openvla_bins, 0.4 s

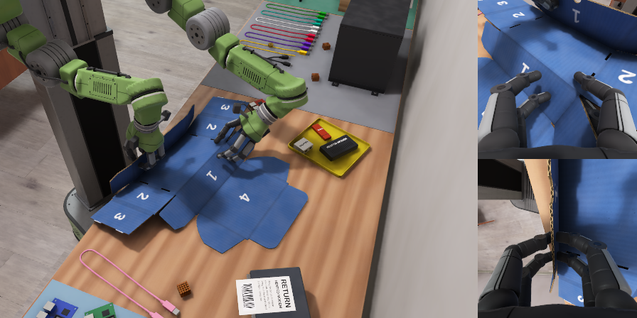R -259 4 1152, -21 59 78, 83 53 -18, 0, tips 18 -9 143, 18 3 139, -18 3 141, -18 -9 142. L -42 -25 1199, -72 60 34, -16 -63 76, 50, tips 18 33 146, 18 -33 146, -18 -18 142, -18 22 146. Base. Camera 891, 3 -69 -72

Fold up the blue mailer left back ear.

127 128 128 128 126 127 0 128 128 128 128 129 130 128 128 128 128 128 129 130 128 127 129 129 126 101 128 128 128 128 128 128 128 120 133 128 135 130 128 128 128
